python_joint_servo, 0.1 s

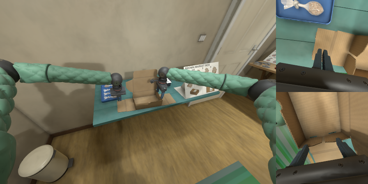R joints 85 40 -93 101 85 -84 -45, 783 -135 81, 0 0 -100, 96 29 0, 81. L joints 98 49 -111 118 80 -74 87, 686 205 80, 11 3 -99, 28 -96 0, 4. Torso joints 621. Base. Head 4 39. Camera 146 13 613, 77 6 -63, 8 -100 0
right.servo_j([1.478, 0.693, -1.631, 1.762, 1.478, -1.459, -0.786])
right.gripper.move(0.081)
left.servo_j([1.709, 0.856, -1.943, 2.068, 1.399, -1.286, 1.523])
left.gripper.move(0.004)
torso.move(0.621)
base.move(0.000, 0.000, 0.000)
head.move(0.076, 0.678)

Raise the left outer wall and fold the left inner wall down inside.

right.servo_j([1.469, 0.688, -1.637, 1.752, 1.480, -1.458, -0.790])
right.gripper.move(0.082)
left.servo_j([1.682, 0.913, -1.955, 2.046, 1.456, -1.271, 1.429])
left.gripper.move(0.000)
